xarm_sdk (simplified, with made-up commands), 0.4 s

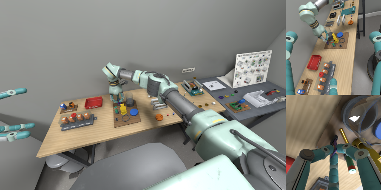R 611 -3 69, 0 0 -100, -100 6 0, 8, tips 0 -8 147, 11 8 148, -12 8 148. L 379 278 322, 33 -85 -42, -91 -41 9, 142, tips 0 82 147, 71 -41 147, -71 -41 147. Base. Camera 104 -23 582, 68 -23 -70, -31 -95 0
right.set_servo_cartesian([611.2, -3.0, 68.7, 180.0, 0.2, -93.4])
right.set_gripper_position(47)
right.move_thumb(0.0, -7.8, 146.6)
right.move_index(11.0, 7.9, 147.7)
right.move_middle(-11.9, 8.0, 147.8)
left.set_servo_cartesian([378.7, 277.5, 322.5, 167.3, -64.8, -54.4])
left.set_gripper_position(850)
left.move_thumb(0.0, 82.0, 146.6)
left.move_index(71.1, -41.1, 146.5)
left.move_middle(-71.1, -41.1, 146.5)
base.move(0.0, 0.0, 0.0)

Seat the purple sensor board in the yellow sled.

right.set_servo_cartesian([611.6, -2.5, 78.2, 180.0, 0.2, -93.4])
right.set_gripper_position(0)
right.move_thumb(0.0, 4.2, 139.6)
right.move_index(7.1, -0.1, 143.7)
right.move_middle(-7.9, 0.0, 143.8)
left.set_servo_cartesian([378.6, 277.4, 322.6, 167.4, -64.8, -54.5])
